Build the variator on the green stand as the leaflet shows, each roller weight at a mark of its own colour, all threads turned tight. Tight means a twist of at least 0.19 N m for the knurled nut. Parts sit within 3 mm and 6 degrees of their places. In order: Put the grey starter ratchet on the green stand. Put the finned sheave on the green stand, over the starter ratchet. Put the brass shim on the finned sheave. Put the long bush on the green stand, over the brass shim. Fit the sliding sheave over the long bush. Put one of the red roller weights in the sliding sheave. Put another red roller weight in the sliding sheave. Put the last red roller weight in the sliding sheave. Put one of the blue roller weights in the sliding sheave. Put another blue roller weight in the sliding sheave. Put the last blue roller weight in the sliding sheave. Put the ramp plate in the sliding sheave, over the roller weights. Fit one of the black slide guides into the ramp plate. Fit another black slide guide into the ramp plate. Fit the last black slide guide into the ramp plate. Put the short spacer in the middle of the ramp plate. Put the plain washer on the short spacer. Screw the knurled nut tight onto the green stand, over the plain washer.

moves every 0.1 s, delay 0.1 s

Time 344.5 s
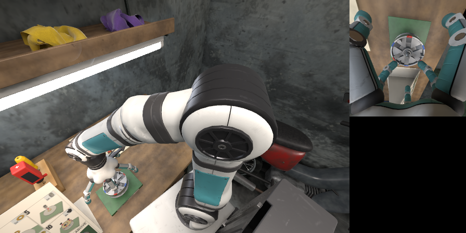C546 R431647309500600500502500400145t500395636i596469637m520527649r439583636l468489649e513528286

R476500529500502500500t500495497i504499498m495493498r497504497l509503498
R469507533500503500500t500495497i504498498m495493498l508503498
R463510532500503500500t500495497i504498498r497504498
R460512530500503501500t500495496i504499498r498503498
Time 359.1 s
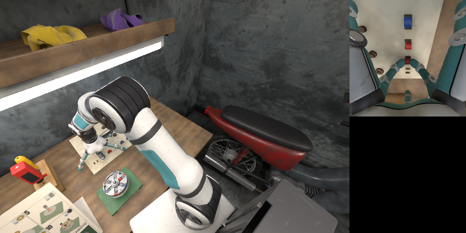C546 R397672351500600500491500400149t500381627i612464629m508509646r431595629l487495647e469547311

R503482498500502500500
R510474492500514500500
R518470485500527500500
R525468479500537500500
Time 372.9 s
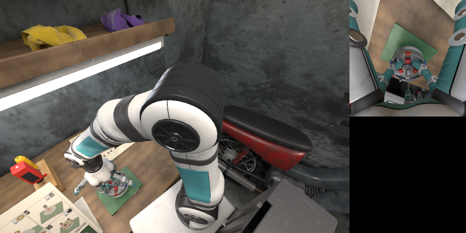C546 R424656310500600500590500544154t500381627i611463629m511515646r431595629l482493646e501530289

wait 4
R502500501
hold
R501499500m500501501l500501501
Rl499501501
R501498500
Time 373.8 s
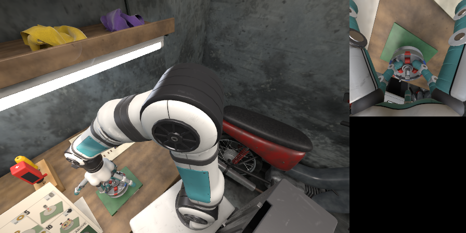C546 R424657310500600500590500544154t500381627i611463629m512516646r431595629l481493646e501530289

R501493500
R501486502
R498481511500496500500
R494482522500490500500
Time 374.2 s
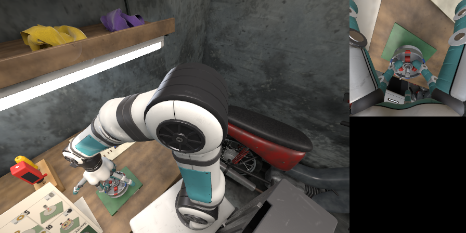C546 R424652311500600500589500545155t500381627i611463629m512517647r431595629l481494647e504529289

R490491536500482500500
R487502547500476500500
R486509551501473500500
R487512551501472500500
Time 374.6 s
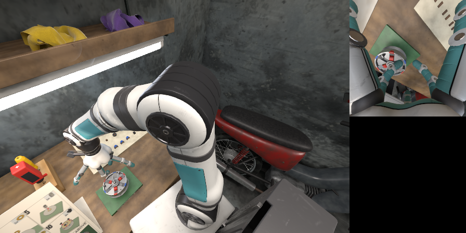C546 R420650325500600499576501565155t500381627i611463629m512517647r431595629l480494647e498531293

R488515550501472500500
R489517550501472500500
R489515549501472501500
R490513547501473501500
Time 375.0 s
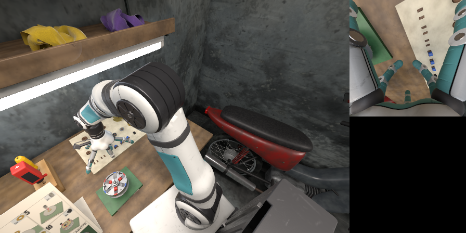C546 R414656348501600500541500591155t500381627i611463629m512517647r431595629l480494647e485536304

R493513537501480500500
R495514524501487500500
R498509511
R501502503500498501500
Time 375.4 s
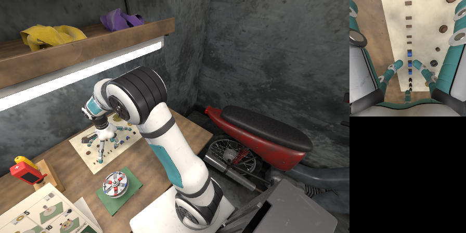C546 R410663364501600500511500599155t500381627i611463629m512517647r431595629l480494647e477543314

hold
hold
hold
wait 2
R501509499
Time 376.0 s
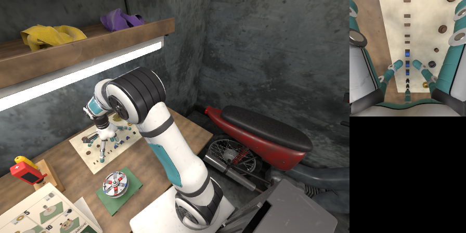C546 R410664365500600500509500600155t500381627i611463629m512517647r431595629l480494647e477543314

R501518498
R501520498
R501515499
R501507500
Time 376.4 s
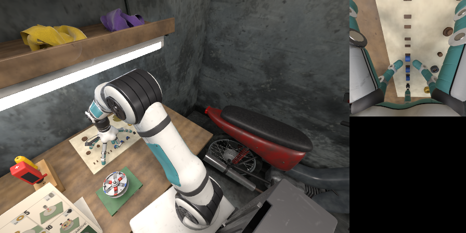C546 R410670365500600500509500600155t500381627i611463629m512517647r431595629l480494647e475545316

R501501500
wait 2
Rm498496500l504501500
hold
Rm497496499l505501499
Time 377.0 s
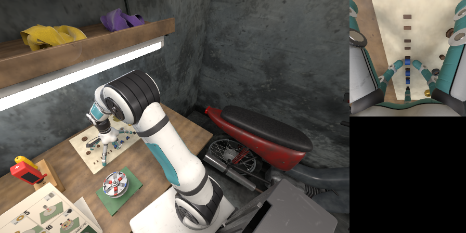C546 R410672365500600500509500600155t500381627i611463629m512516647r431595629l481494647e474546317

Rm496495498l506502498
Rm496495498l506502498
Rm496495498l506502498
Rm496495498l506502498
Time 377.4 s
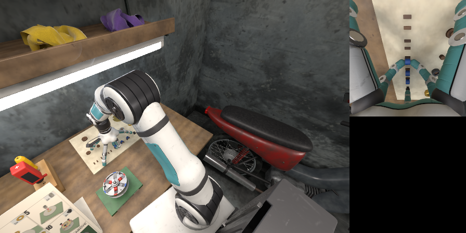C546 R410672365500600500509500600151t500381627i611463629m508511646r431595629l487496646e474546317

Rm496494497l507502497
Rm496495497
Rl506503497
Rm495496497
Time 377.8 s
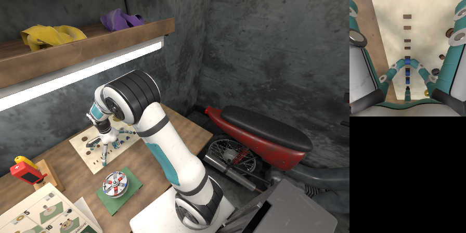C546 R410672365500600500509500600150t500381627i611463629m508510646r431595629l488495646e474546317

hold
R501498500
R501491499
R502483496
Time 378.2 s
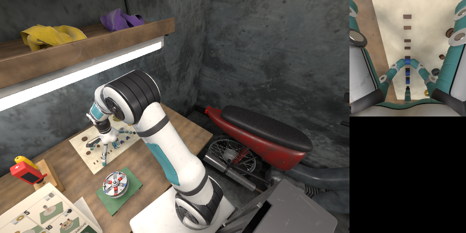C546 R410672365500600500509500600150t500381627i611463629m508510646r431595629l488495646e474546317

R504478482
R506475467
R508474456
R510474450
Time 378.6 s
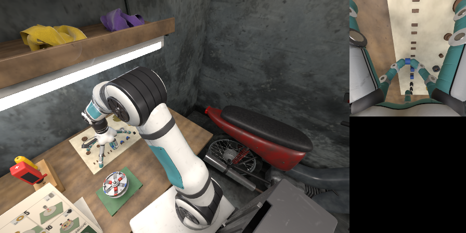C546 R411663357500600500509500600150t500381627i611463629m508510646r431595629l488495646e479541310

R513474448
R516474449
R521478450
R525483450
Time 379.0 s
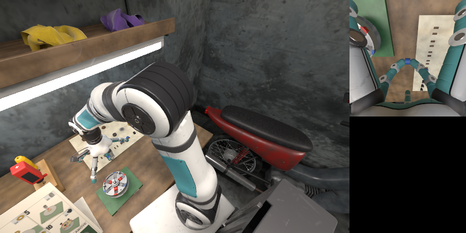C546 R416652335500600501509499600150t500381627i611463629m508510646r431595629l488495646e492533297

R523490448499499500500
R519497447
R512505457
R507511470
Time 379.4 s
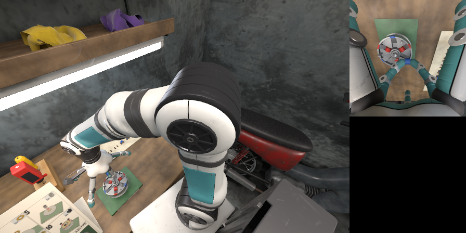C546 R425648312499600501508499600150t500381627i611463629m508510646r431595629l488495646e507529288

R503509485499500499500
R501503496
hold
hold
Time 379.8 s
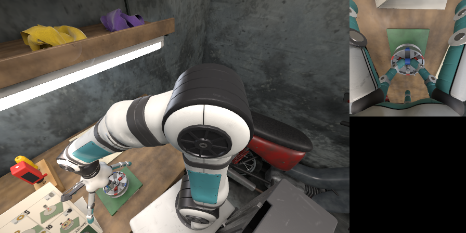C546 R427651304500600500508500600150t500381627i611463629m508510646r431595629l488495646e508529287

hold
hold
hold
R501503500500499500500
R502507500
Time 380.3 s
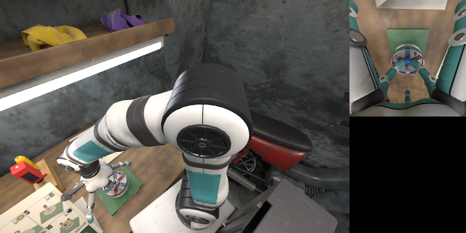C546 R426651304500600500508500600150t500381627i611463629m508510646r431595629l488495646e508529287

R502508500500499500500
R501508500
R501507500
R501506500
